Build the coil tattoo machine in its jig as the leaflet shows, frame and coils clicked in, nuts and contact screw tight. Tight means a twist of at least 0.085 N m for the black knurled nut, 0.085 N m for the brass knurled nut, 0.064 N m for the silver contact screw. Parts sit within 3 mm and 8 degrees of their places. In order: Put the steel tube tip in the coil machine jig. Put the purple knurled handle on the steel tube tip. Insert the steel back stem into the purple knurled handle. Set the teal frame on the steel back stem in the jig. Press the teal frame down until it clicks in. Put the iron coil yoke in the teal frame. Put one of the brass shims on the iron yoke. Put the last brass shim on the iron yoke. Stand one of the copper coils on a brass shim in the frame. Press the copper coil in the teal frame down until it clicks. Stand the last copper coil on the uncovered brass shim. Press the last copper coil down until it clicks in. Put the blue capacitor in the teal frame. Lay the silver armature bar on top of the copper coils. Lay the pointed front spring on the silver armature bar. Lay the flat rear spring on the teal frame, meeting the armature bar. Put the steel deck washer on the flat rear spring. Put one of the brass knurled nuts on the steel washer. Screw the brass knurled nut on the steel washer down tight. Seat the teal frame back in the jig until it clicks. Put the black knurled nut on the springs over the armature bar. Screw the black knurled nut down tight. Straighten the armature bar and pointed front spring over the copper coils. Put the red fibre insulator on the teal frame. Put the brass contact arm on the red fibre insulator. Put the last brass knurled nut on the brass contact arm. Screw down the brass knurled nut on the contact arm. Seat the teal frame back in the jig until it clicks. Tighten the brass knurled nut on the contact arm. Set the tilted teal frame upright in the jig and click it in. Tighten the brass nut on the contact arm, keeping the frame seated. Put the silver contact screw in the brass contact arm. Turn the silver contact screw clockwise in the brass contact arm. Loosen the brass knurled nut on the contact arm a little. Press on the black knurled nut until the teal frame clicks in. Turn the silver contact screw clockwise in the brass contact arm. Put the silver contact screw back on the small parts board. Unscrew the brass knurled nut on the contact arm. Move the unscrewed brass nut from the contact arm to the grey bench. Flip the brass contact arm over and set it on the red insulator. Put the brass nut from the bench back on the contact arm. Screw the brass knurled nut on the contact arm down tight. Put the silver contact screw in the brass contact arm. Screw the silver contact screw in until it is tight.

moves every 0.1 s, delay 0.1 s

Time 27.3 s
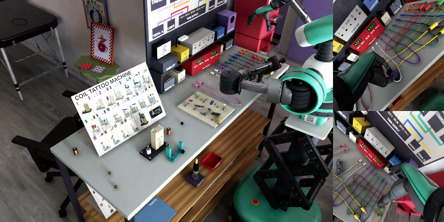C541 R629687662500600499414500552096t515488623i521606624m504606625r487607622l472604602e715693656 L623750610498600502556503417010t515471624i516437625m507456567r490460559l479461554e570696535

L500490500
L500484499m500500497l500499498
L500481499m500499498r499499498
L500484500
